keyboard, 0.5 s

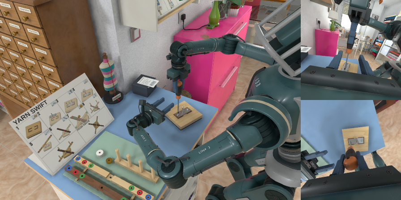R 96 696 918, 1 100 -2, 76 0 65, 33. L 35 728 849, 71 -2 71, 71 0 -71, 50. Base. Camera 909, -4 64 77, 100 6 0

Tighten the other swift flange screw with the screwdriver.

R> d37 r9 w1 q12 x33
